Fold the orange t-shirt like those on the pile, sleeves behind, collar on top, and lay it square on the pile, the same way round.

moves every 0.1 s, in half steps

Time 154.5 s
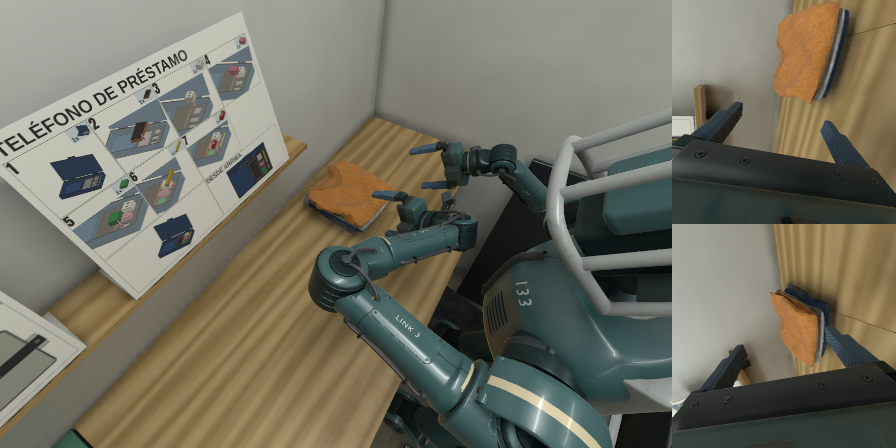C551 R557663429419548533544588482110e660684398 L528663387437548561535588467110e501619317

R514468515494498486500 L493466481488500489500e482474476
R515466513494500486500 L493468481490500491500e486472477
R513466512494500486500 L493466481491500489500
R513466512495500485500 L493466481489500488500
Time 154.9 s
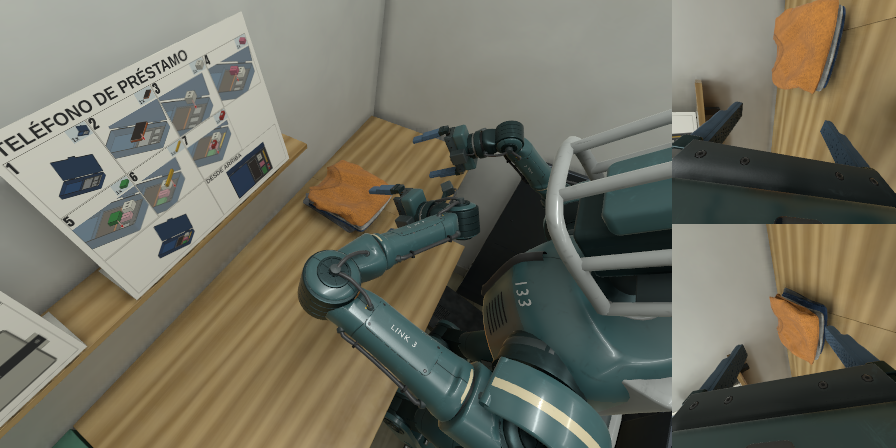C551 R560655432424558530554581478110e658675409 L527655383442558557542582460110e497614311

R515466513495500485500 L490466481488500489500
R516470512495500488500 L490470481490500491500
R512474511495500490500 L491472484491500492500
R507480507497500492500 L494480489494500495500
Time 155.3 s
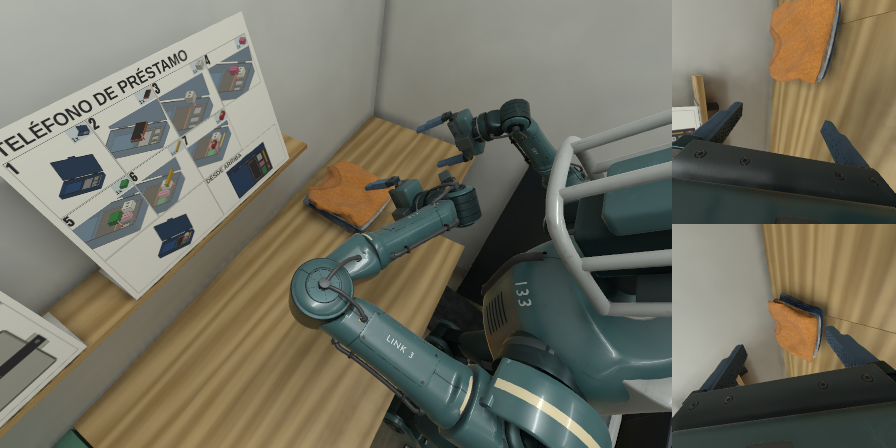C551 R563649435430566528561575475110e656665417 L525648379446566552547575454110e494610306

R504488504e492488509 L497490495497500497500
R501496501499500499500 L497496497
hold
hold
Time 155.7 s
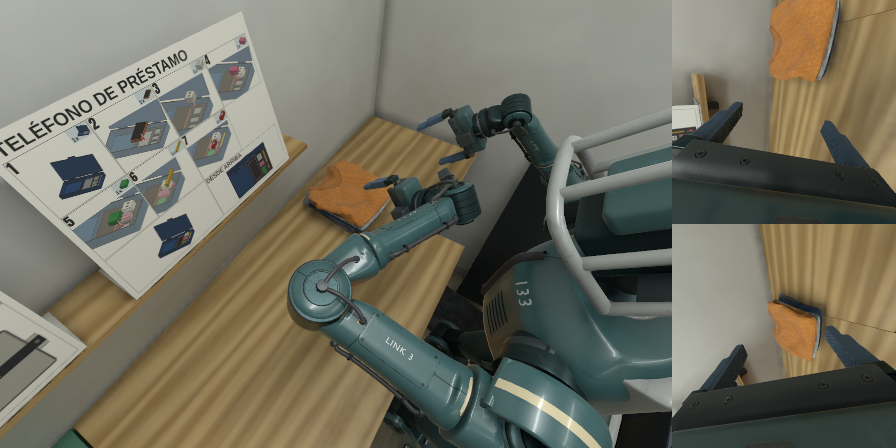C551 R563648435431567528562574475110e655663418 L525648378447567552548574453110e494610305

hold
hold
hold
hold
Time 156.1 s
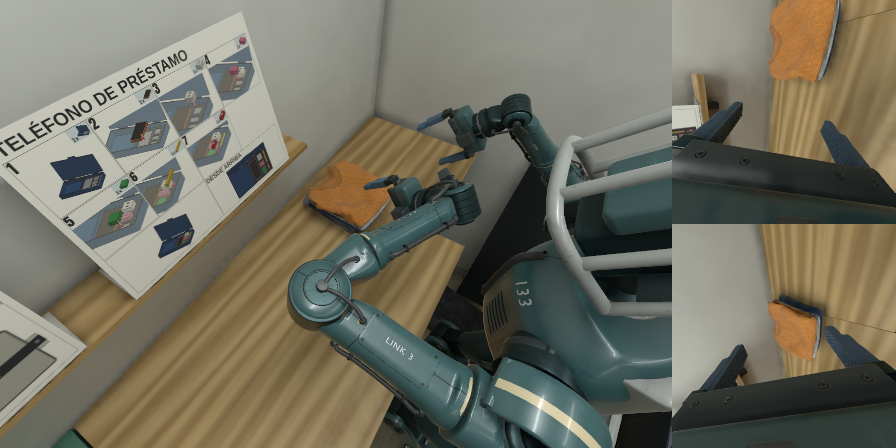C551 R563648435431567528562574475110e655663418 L525648378446567552548575453110e494610305

hold
hold
hold
hold
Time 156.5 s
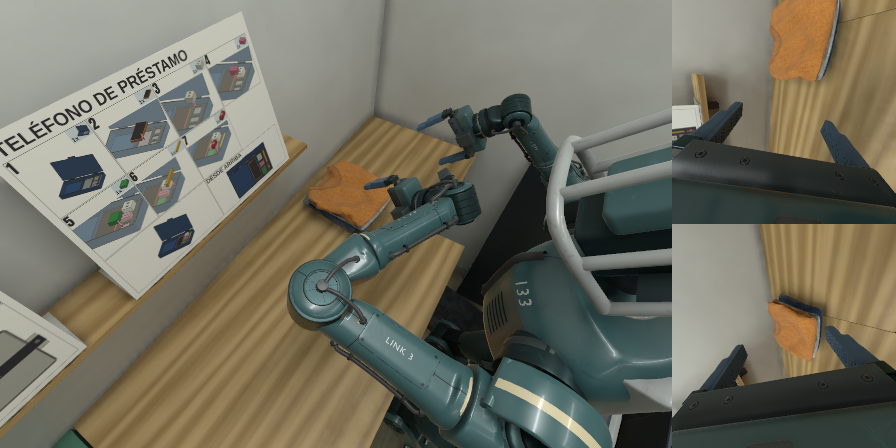C551 R563648435431567528562574475110e655663418 L525648378446567552548575453110e494610305

done
